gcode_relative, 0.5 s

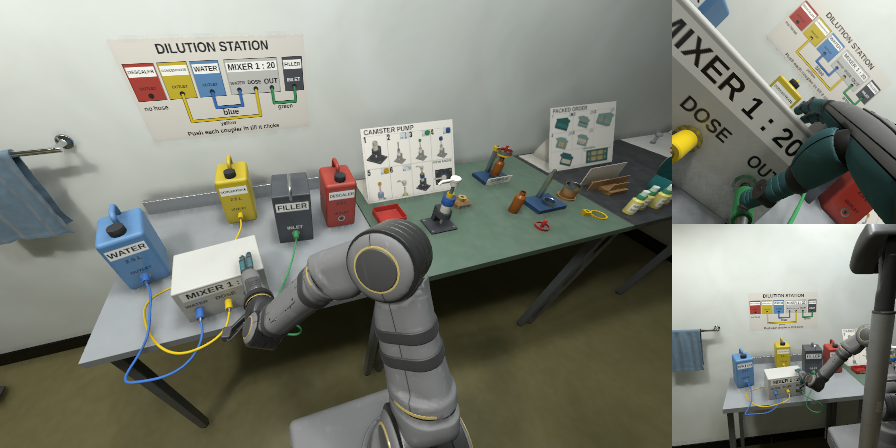R 489 234 89, 59 7 -80, 80 8 59, 81, tips 18 -4 105, 20 108 92, 3 114 98. Base. Camera 20 136 658, 73 -21 -65, -27 -96 0

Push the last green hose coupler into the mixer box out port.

G91 G1 X-4.9 Y-1.2 Z10.8
M100 (thumb) -11.8 1.9 0.6
M100 (index) -0.1 1.1 -1.0
M100 (middle) -1.3 14.4 -9.7
